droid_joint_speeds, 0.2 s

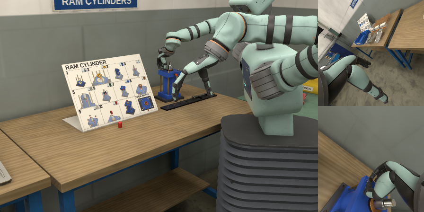R joints 122 101 -121 110 -138 84 -110, 484 -492 156, 0 1 -100, 55 -84 -1, 4, tips 14 27 91, 15 50 91, 6 37 62. L joints 74 147 -50 132 129 -69 57, 328 436 309, 0 0 -100, -94 -35 0, 81, tips 13 10 103, 18 -89 104, 3 -90 105. Torso joints 203. Base. Camera 346 1295 576, 8 -94 -33, -100 -9 1

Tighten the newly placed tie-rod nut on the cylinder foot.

[-0.09, -0.71, 0.00, -0.54, 0.10, 1.34, 1.16, 1.00, 0.006, 0.034, -0.016, 0.005, -0.025, -0.016, 0.000, 0.000, -0.010, -0.01, 0.00, 0.01, 0.00, 0.00, 0.00, 0.01, 0.00, 0.000, 0.000, 0.000, 0.000, 0.000, 0.000, 0.000, 0.000, 0.000, 0.000, 0.000, 0.000, 0.00]
